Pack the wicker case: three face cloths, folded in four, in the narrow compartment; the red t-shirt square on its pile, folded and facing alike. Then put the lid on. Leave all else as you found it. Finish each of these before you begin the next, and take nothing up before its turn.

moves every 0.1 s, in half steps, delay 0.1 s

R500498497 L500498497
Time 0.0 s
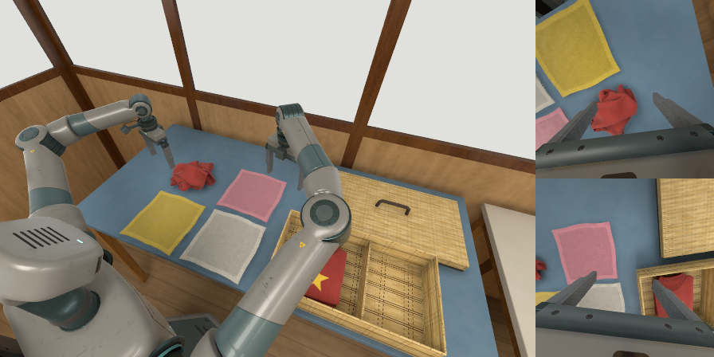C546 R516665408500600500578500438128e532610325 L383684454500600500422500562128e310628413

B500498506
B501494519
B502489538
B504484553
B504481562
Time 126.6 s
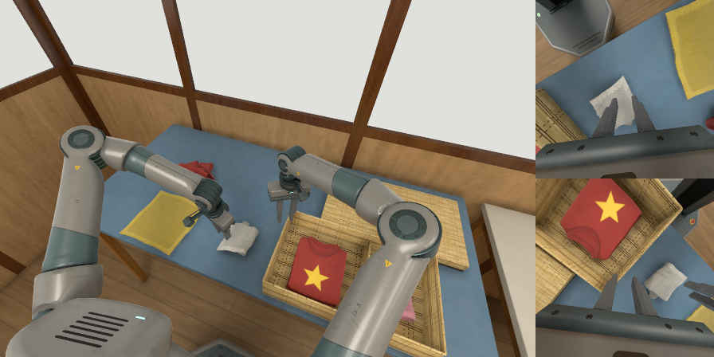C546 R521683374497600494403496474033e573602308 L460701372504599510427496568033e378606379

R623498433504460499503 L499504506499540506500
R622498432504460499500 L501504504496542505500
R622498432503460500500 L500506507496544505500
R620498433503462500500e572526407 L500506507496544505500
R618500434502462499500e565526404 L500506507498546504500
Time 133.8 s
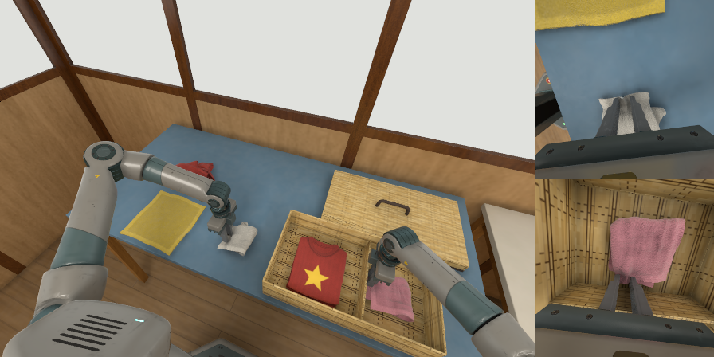C546 R591716336500600500462500407020e611631255 L460718378501600500537500593019e380623385

R499506498
hold
R499506498500500500495 L498506497500500503496
hold
hold
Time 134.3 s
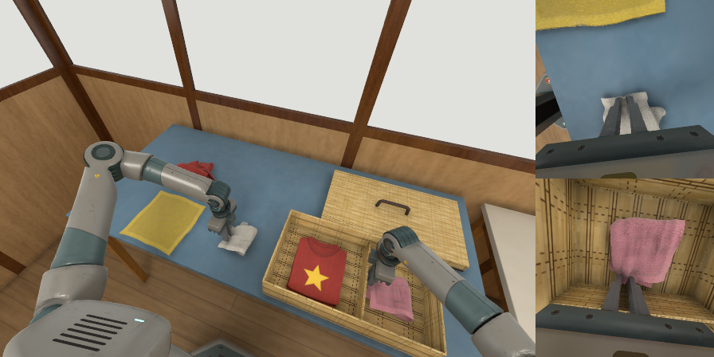C546 R591716336500600500462499407017e611631255 L460718378500600500537500593016e380623385

hold
R499506498500500500492 L499506498500500500492
R499506498500500500492 L499506498500500500492
R499508498500500500494 L497506500500500500494
R499506498501500502494 L497506500500500500494
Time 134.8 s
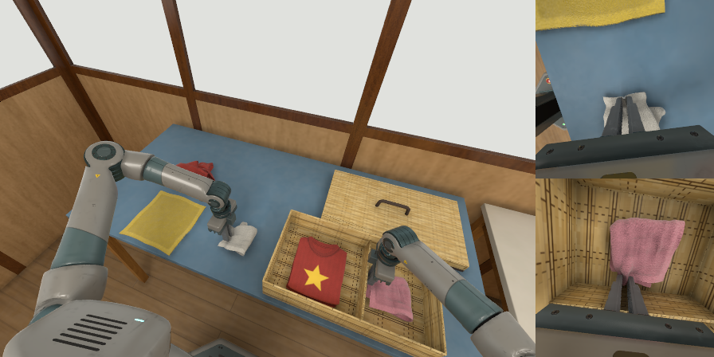C546 R591716336500600499462499407011e611631255 L460718378500600500537499593009e380623385

R499508498501500502494
R499508498501500502494
R499508498500500500495
hold
hold
hold
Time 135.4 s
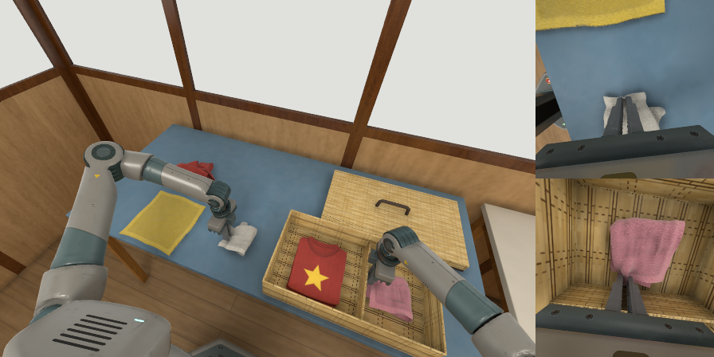C546 R591716336500600500462500407011e611631255 L460718378501600500537499593009e380623385

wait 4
R503500498 L499500498
R505490496 L499492498
R511474494 L499478498
R512458493 L498462497
R515442491 L498448497e495470491
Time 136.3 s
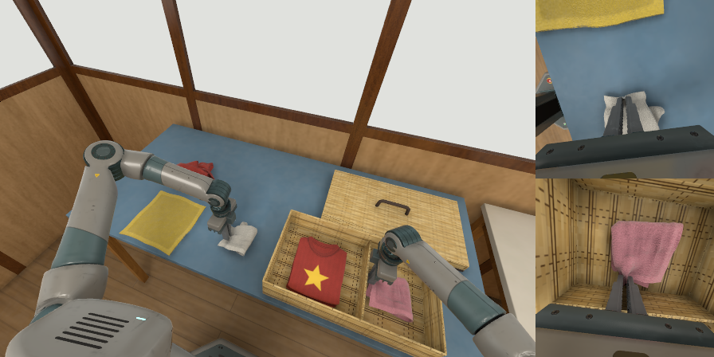C546 R592713335499600500462499407010e611630253 L461715378500600500537500593008e379622385

R515436491e497476487 L498444497e497466490
R517436489 L499444498
R515440491 L499448498
R512452493 L497458500
R506464495 L497470500
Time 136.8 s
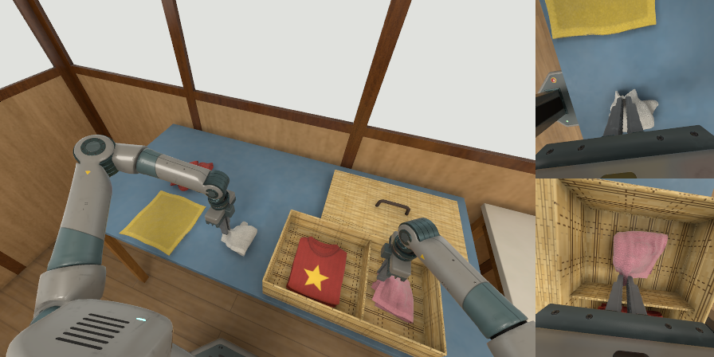C546 R596701333499600500462500407010e611626250 L460704378500600500537499593008e378615383

R503478498 L497484500
hold
hold
hold
hold
R500492497 L503490500
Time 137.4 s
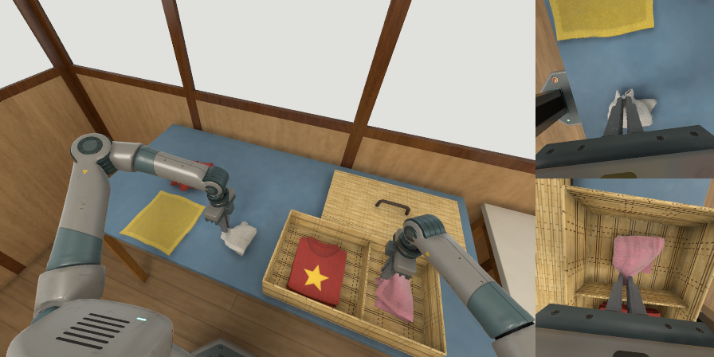C546 R597698333499600500462500407010e611626249 L460702378500600500537500593008e378614382

R505482496 L507480502
R511464494 L514464505
R515450491 L520450507
R521434489 L530434510e527468492
R525422486 L535422513e533462490
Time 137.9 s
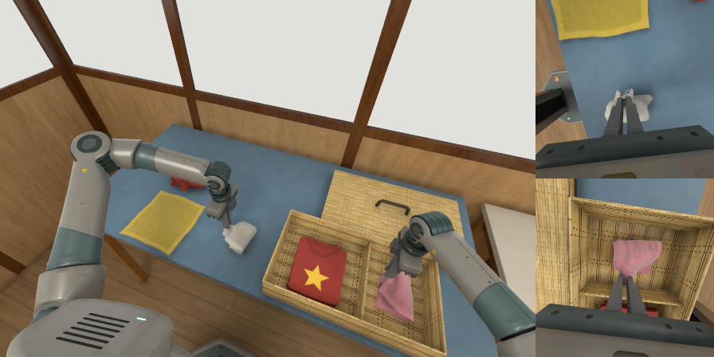C546 R599691332499600500462500407010e611624247 L464695379500600500537500593008e380611382

R527412486 L541412514e539458488
R526408488 L544410514e544460489
R524406489 L547410515e547462489
R521406489 L548414513e551464488
R515410491 L548420513e551468488
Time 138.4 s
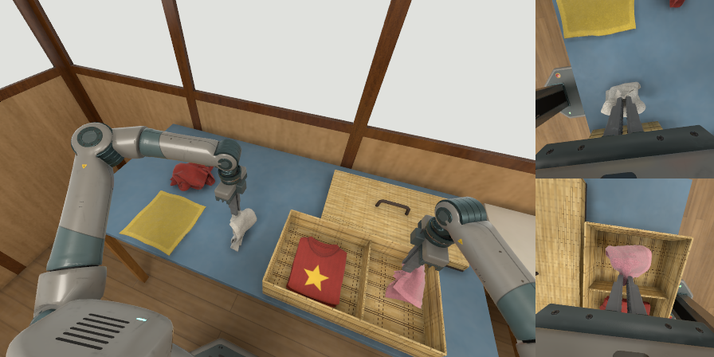C546 R605674330499600500462500407010e610620246 L473678382500600500537500593008e387603379

R510418493 L549428511e554474489
R504424495 L552438508e557478489
R498428497 L556446507e561480488
R491428495 L562450505e569482488
R487426493 L566452504e573486487
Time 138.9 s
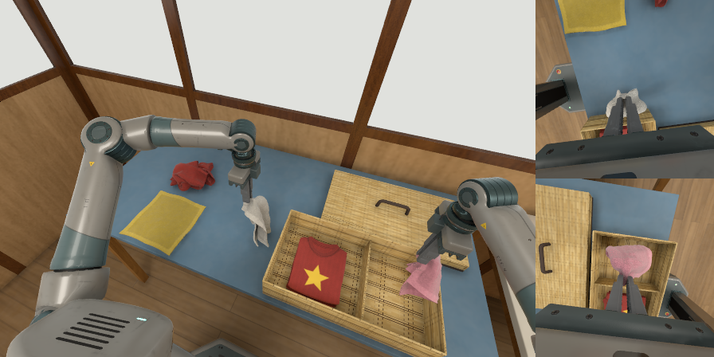C546 R607656329499600500462500407010e607612247 L486663385500600500537500593008e401596376

R484426489 L567454502e575488485
R481426489e481454505 L563460500e572492485
R480426487e478446501 L550468499e560494486
R477426487e476448501 L536478500e545498490
R476428485e480458503 L517486499e526500495
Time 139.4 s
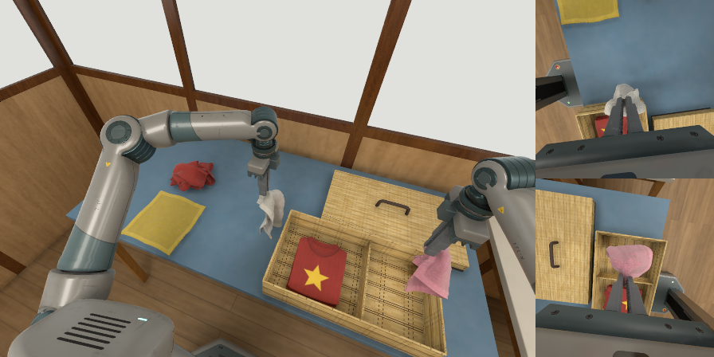C546 R604641327499600500462500407010e604603247 L498655385500600500537500593008e414594373

R477434487e480460503 Le514502499
R477440487e477458500
R480444487e479460499
R481452489 L493504500
R484458489 L488510501
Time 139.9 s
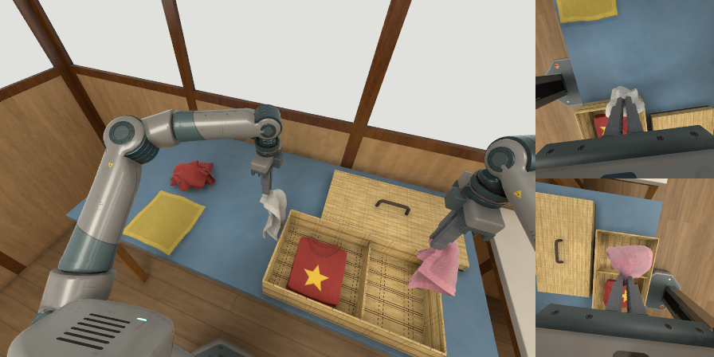C546 R599629324500600500462500407010e599594246 L499655385500600500537500593008e415593373

R487470493 L479522506
R489478496 L473532511
L464538512
L463542514
L458544515e465522517
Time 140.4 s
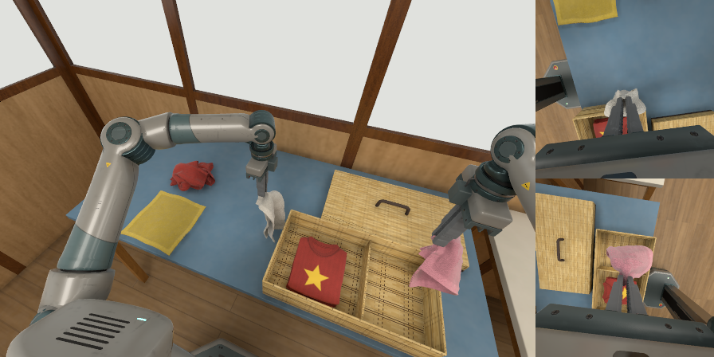C546 R598625323499600500462500407010e598592246 L495661387500600500537500593008e411596375

L454546515e462522516
R498498497 L446550519e455526517
L442554520e451530518
L437558523e446534519
L434558526e443536518
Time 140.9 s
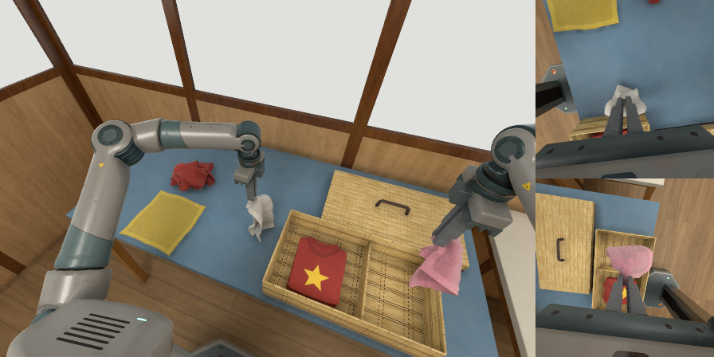C546 R598625323499600500462500407010e598593246 L484673392500600500537499593008e399602379

L431560525e442538517
L431562525e443538514
L433560524e444538513
L434558523e447538510
L435558524e449538509
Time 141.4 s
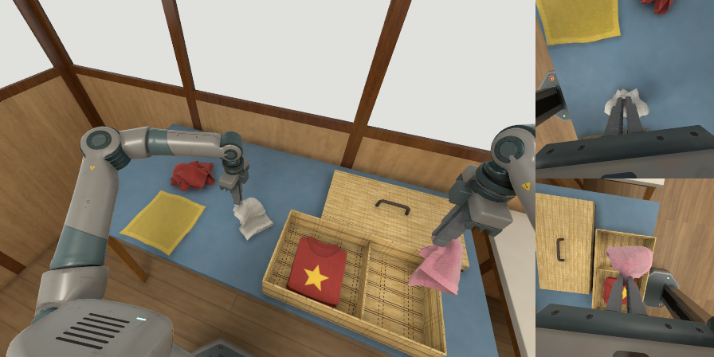C546 R598625323499600500462500407010e598593246 L471685397500600500537500593008e389608381

L434560523e449538506
L434562526e449540506
L431566525e448542505
L430566526e447542503
L431566525e450540501
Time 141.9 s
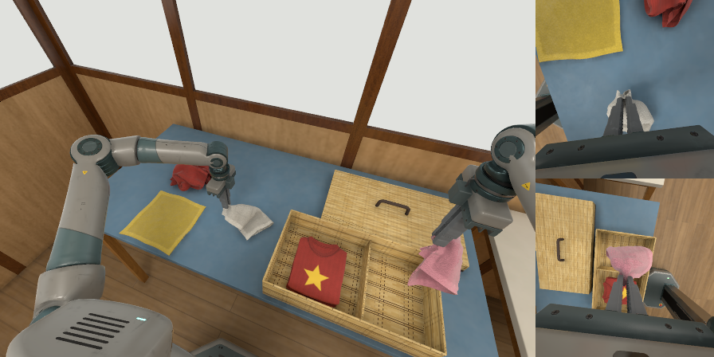C546 R598625323499600500462500407010e598593246 L457698402500600500537500593008e377616383

L433564524
L437560523
L445552520
L452544517
L464534512
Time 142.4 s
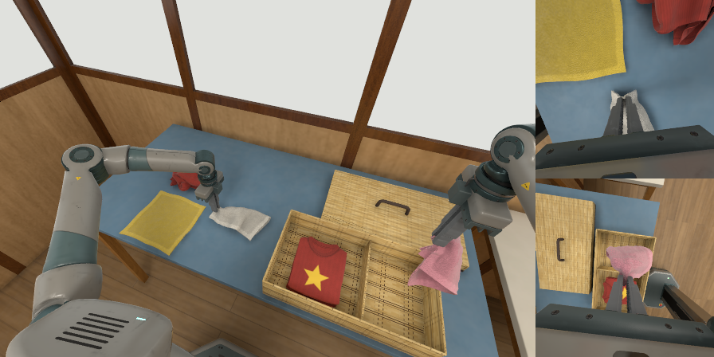C546 R598625323499600500462500407010e598593246 L444711408500600500537500593008e366624382

L475524510
hold
hold
hold
hold
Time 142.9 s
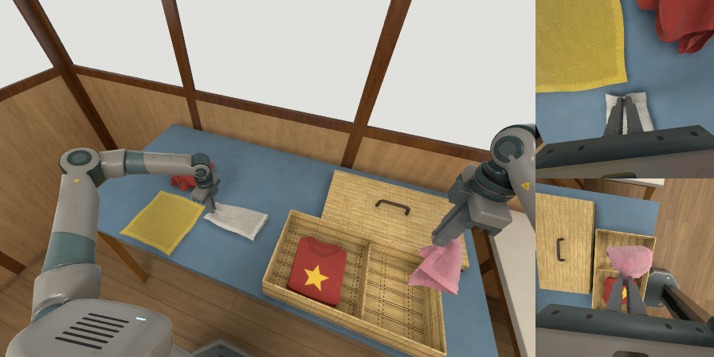C546 R598625323500600500462500407010e598593246 L440715409500600500537500593008e362627382

hold
hold
R490498500 L499498498500500500510
R481500502 L499498498500502500525
R466502506
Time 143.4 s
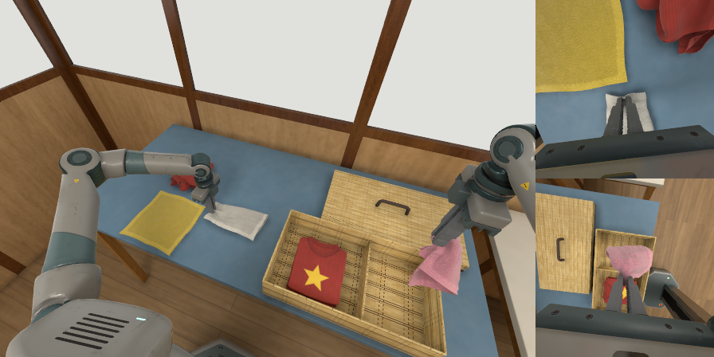C546 R597625324500600500462500407010e598593246 L440715409500600500537500593033e362627382

R452504509 L497498500500500500503
R434506516 L497494500
R418508518e487482520 L499486498
R405510520e481476525 L499474498
R394512523e478474530 L499464498
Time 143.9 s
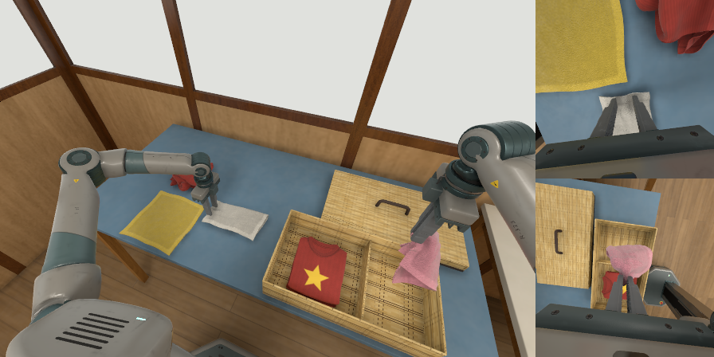C546 R583627327500600500462500407010e596590249 L440714409500600500537500593036e362626382

R384516526e475474537 L499454498
R376518530e471472545 L499450498
R372520530e468468550 L497452500
R366522530e463468556 L493456500
R363522532e456466561 L482458506
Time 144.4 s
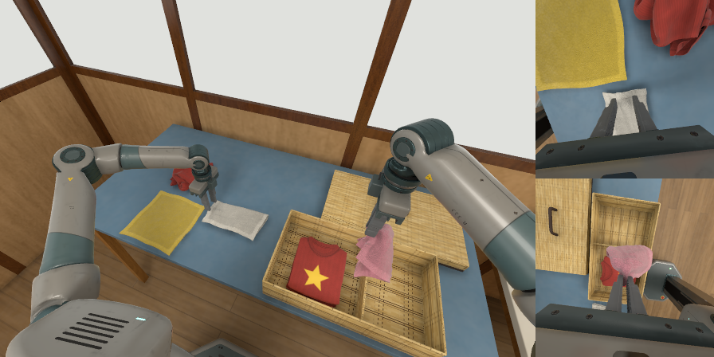C546 R558631333500600499462500407010e590583257 L440704409500600500537500593036e361622380

R363524532e451466568 L473460511
R365526531e448468570 L462458516
R368528531e444470571 L452458519
R374528529e441474571 L444458523
R381530529e441478571 L440458526
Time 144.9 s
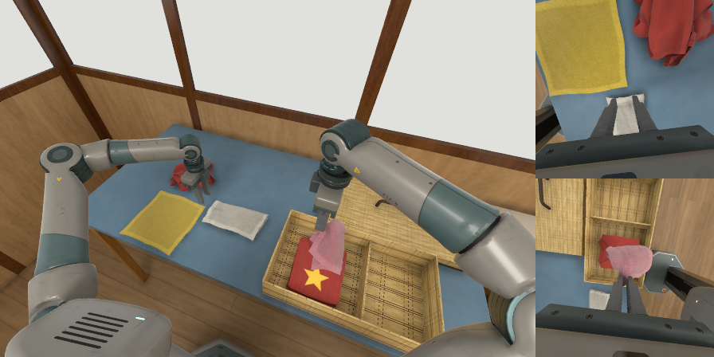C546 R529637341500600499462500407010e578576271 L432696413500600500537500593036e355620377

R391530526e443482567 L438458528
R401532523 L435460527
R415532520 L438464528
R425534517 L441466525
R438540515 L449472522e480494487
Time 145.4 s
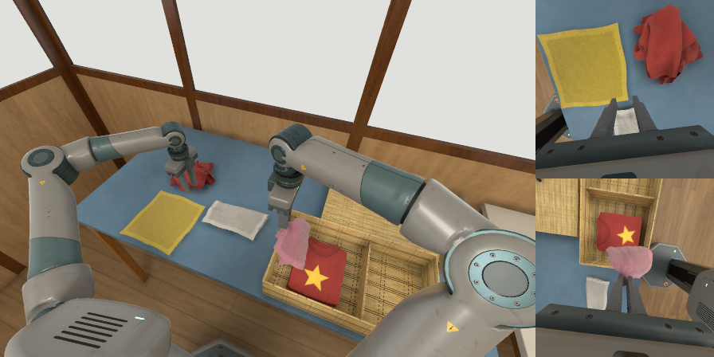C546 R510643346500600499462500407010e568572282 L420689419500600500537500593036e348619374

R446548511 L456476519
R453556511e470508543 L470482513
R456566509e471510545 L480486507
R458574507 L490492503
R460578508
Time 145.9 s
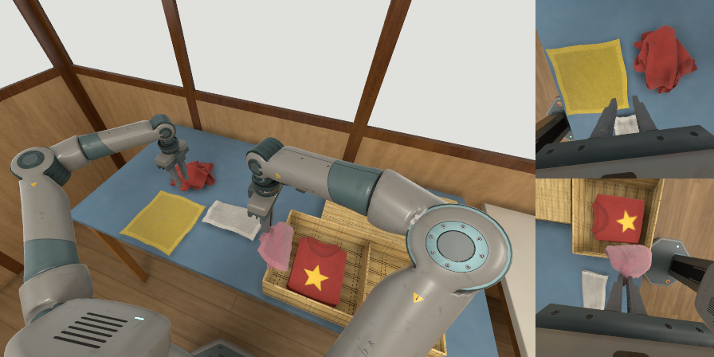C546 R498656349500600499462499407010e560574293 L412685423500600500537500593036e344618371

R460580508
R463582508 L500498497
R463580508e471524550
R463578508
R463570508
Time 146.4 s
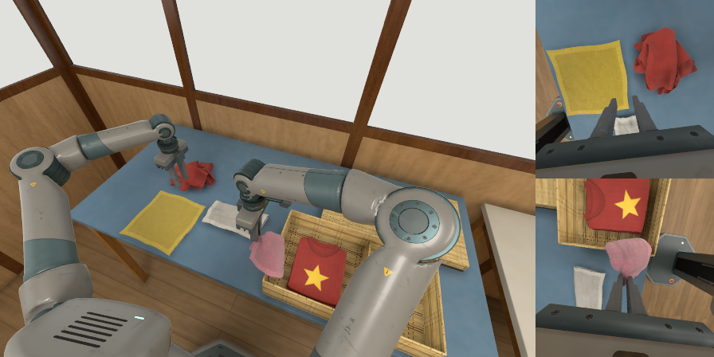C546 R489674351500600499462499407010e554578304 L412685423500600500537500593036e344618371

R463564508
R463554511
R461548512
R461542515
R460540513
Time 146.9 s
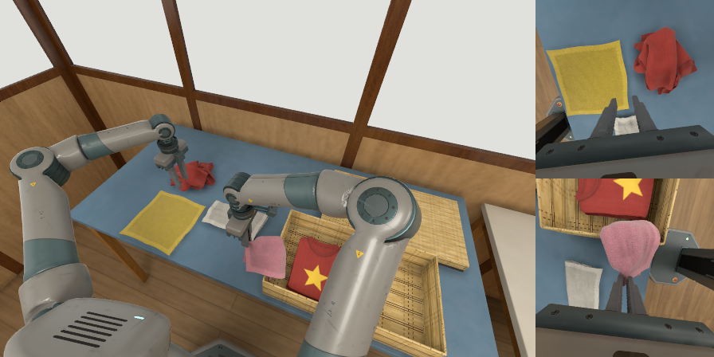C546 R481686354500600499462499407010e547583313 L412685423500600500537500593036e344618371

R461536515
R458534515e457518533
R458532515
R460530513
R460528513
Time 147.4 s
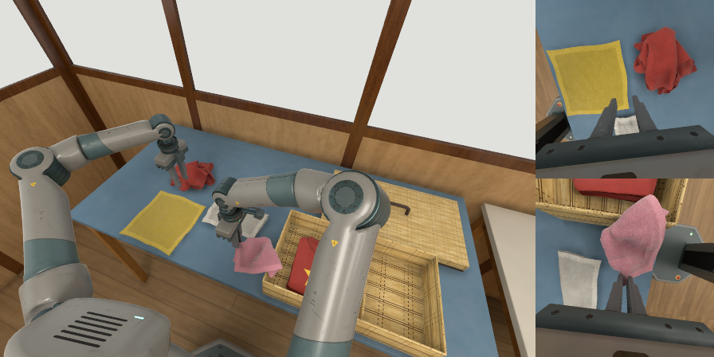C546 R472694358500600499462499407010e538587320 L412685423500600500537500593036e344618371

R463528514
R463528514
R463526514
R458528515
R457530516
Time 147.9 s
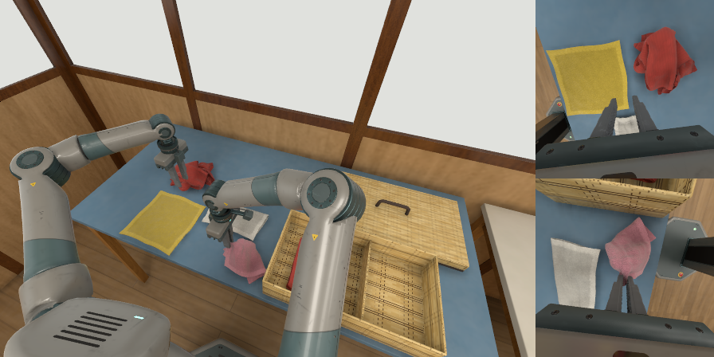C546 R464700361500600499462499407010e530592325 L412685423500600500537500593036e344618371

R454532515
R455532517
R455532517
R457530516
R458528515e452526519
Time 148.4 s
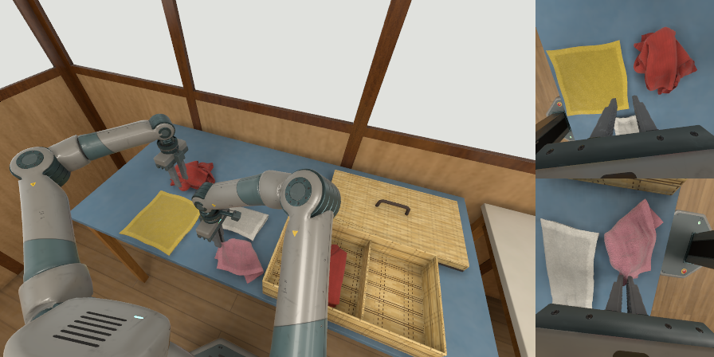C546 R454707365500600499462499407010e520598331 L412685423500600500537500593036e344618371

R460526513e455524517
R464522512e461524515
R470518510
R479512506
R487508503
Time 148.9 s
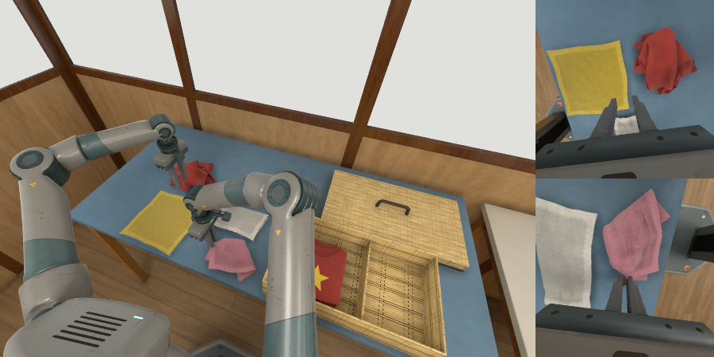C546 R447712368500600499462499407010e512602334 L412685423500600500537500593036e344618371

R493504500
hold
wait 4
R502498496 L502496496
R504498495 L504496495
hold
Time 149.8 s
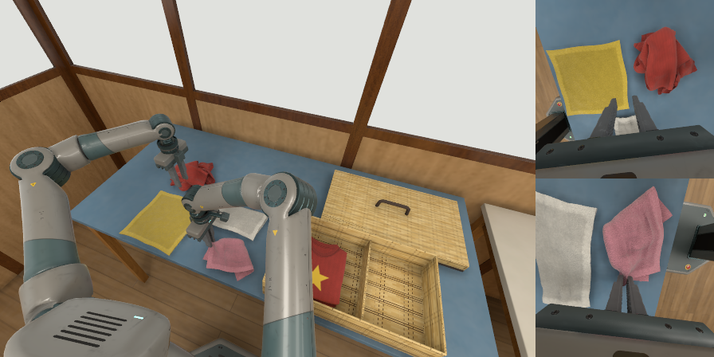C546 R446713368500600500462500407010e512603334 L412685423500600500537500593036e344618371

hold
hold
hold
R502498499500500500510
R502498499500500500508
hold
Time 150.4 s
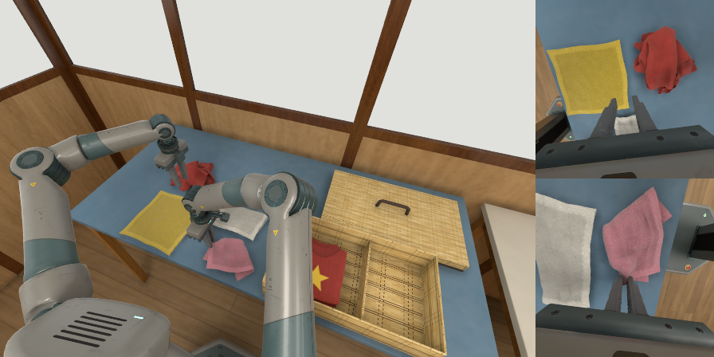C546 R446713368500600500462500407020e512603334 L412685422500600500537500593036e344618371

R500498497500500500497
hold
hold
R502498496500500500518
hold
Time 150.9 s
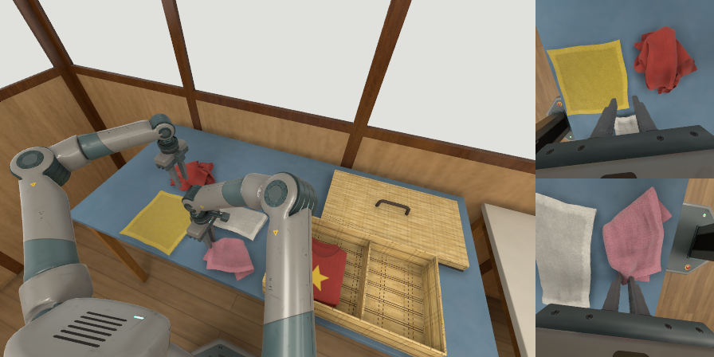C546 R446713368500600499462499407019e512603334 L412685422500600500537500593036e344618371

hold
R502498499
R502492499
R502482499
R500466497
R500452497
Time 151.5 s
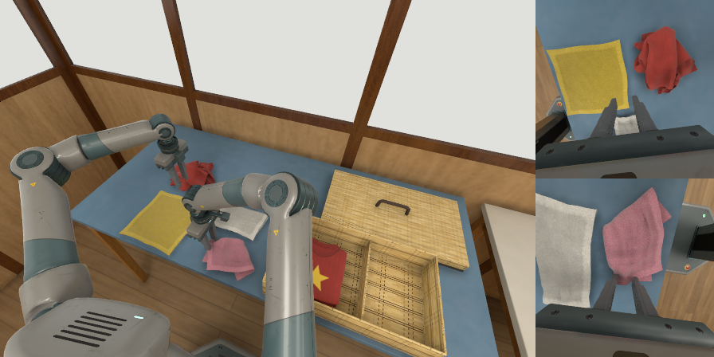C546 R446712368500600499462499407035e512603334 L412685422500600500537500593036e344618371

R500448497
R500452497
R504462495
R510476493
R519486483
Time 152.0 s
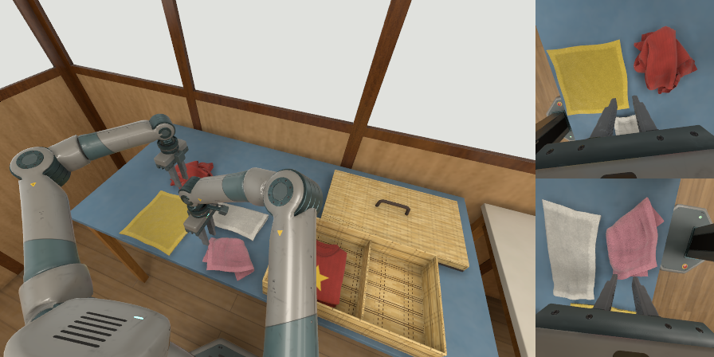C546 R446702368500600499462499407035e514597331 L412685422500600500537500593036e344618371

R530490474
R542492463
R554492456
R563492447e553470474
R570494444500500500500
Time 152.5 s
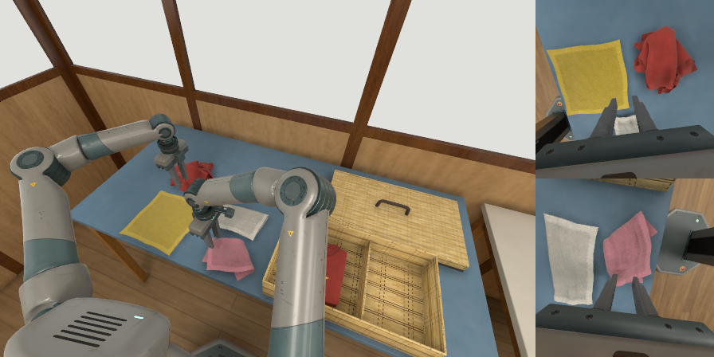C546 R454701362500600500462500407035e523593327 L412685422500600500537500593036e344618371

R570494441
R572494440
R570494441
R570496444
R563498447
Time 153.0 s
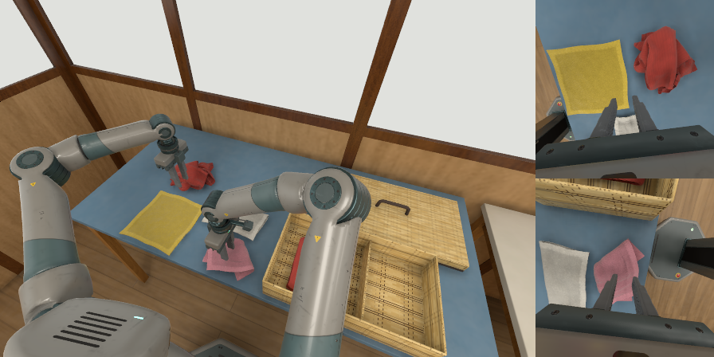C546 R469700350500600500463500407035e536586320 L412685422500600500537500593036e344618371

R555496453e545484470
R544496461
R534498472
R521500481
L502498499
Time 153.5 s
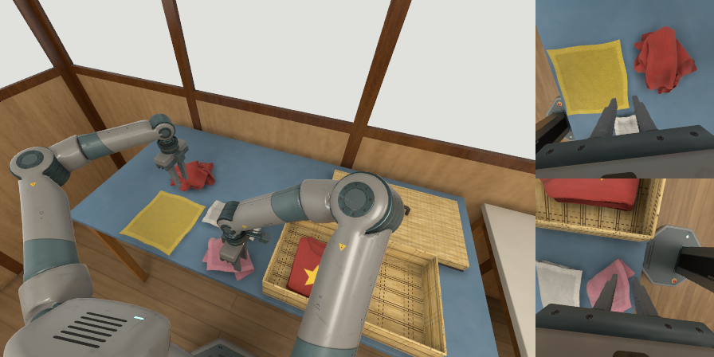C546 R478700342500600500462500407035e543584315 L412685422500600500537500593036e344618371

hold
hold
hold
R498498501502498499500 L503498498500504500500
R496498505502494499500 L504500499500506500500
R491496512503488500500 L511502501498512501500
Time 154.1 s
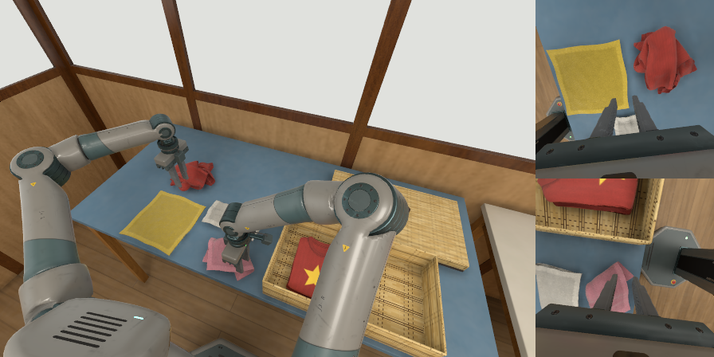C546 R480700341500600500463500407035e544583314 L412685423500600500538500592036e344618371

R486496518503482500500 L514504505496518501500
R482496526504476499500 L520508507496524501500
R479498531505470496500 L523510507496528501500
R472498536505466496500 L526512508496534501500
R469496542505462496503 L529514508494538502500
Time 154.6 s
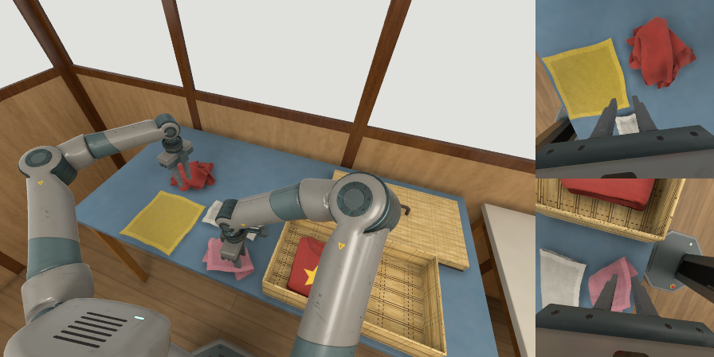C546 R476699347501600502478502402035e541586318 L416687424499600497552503585036e349619374

R468496547506460495500 L535516509493542500500
R465496550506456495500 L537516509493544500503e547508522
R463496554506454495500 L537518509494546499500e551508524
R461496555506454495500 L535516509494546499500
R461496555506454495500e464526528 L535518506493546498500
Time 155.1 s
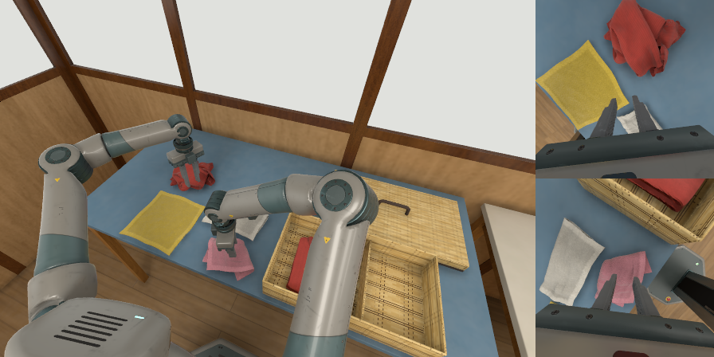C546 R469699358503600506510506401038e534591324 L423691427497600493576507565036e359621379

R461496555506454495503e461526528 L536518505493546498500
R463496554505454494500e462526526 L537520502493546498500
R462498552505456494500 L536520500493544498500
R465496550504458495500 L533518497493542498500
R468498547504462495500 L531516494495538496500
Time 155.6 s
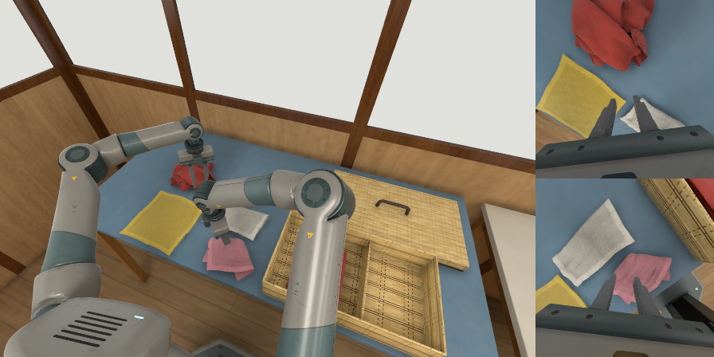C546 R461698368505599510539508408041e528595328 L429695428496599489592508538039e366623382

R470500546502464493500 L527516489496536495500
R469504544502464493500 L527518486496534495500
R465508547501464494500 L528522481496536495500
R465514550501464494500 L531522478496538495500e525514509
R467518553501462494500 L532524476496538495500e525514509
